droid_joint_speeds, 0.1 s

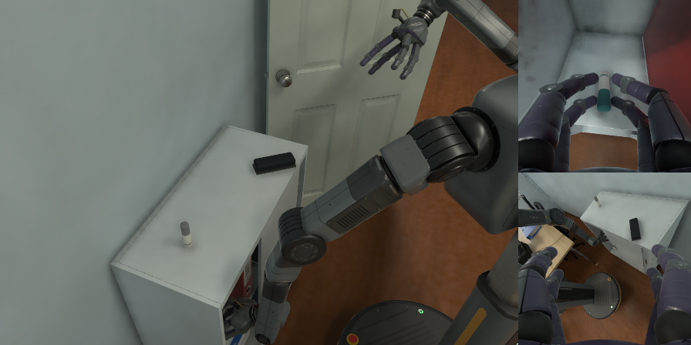R joints 55 40 -37 111 112 -87 79, 553 7 1245, -22 76 -62, 92 -5 -40, 151, tips 22 -87 176, 22 87 176, -22 87 176, -22 -87 176. L joints 20 49 -119 46 -25 -46 -84, 332 664 518, 50 59 -64, 76 -65 0, 19, tips 22 19 176, 22 -19 176, -22 -21 176, -22 20 176. Torso joints 744. Camera -397 800 1883, 68 -27 -68, -37 -93 0

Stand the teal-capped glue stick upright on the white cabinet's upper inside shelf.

[0.00, 0.00, 0.00, 0.00, 0.00, 0.00, 0.00, 0.00, 0.000, 0.000, 0.000, 0.000, 0.000, 0.000, 0.000, 0.000, 0.000, 0.000, 0.000, 0.000, 0.00, 0.00, 0.00, 0.00, 0.00, 0.00, 0.00, 0.87, 0.000, 0.000, 0.000, 0.000, 0.000, 0.000, 0.000, 0.000, 0.000, 0.000, 0.000, 0.000, 0.000]
